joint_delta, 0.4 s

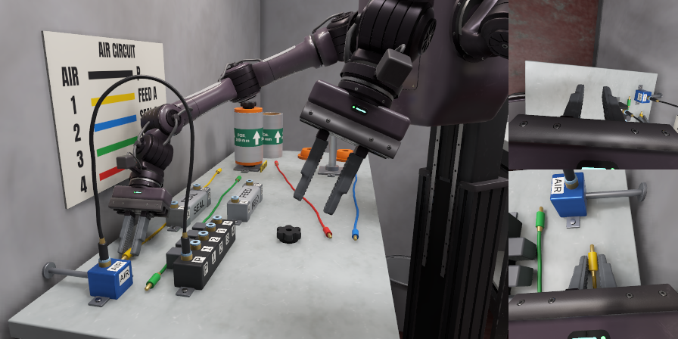R joints 64 32 -82 66 -40 3 -121, 655 -81 16, 35 54 -76, 83 -55 0, 15. L joints 133 72 -128 130 -69 -10 -158, 467 281 208, 45 -1 -89, 76 -53 39, 27. Torso joints 741. Base. Camera 700 656 356, -37 -89 -26, -92 38 -1

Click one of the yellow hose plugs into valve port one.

R503501499507497495501485 B500500500
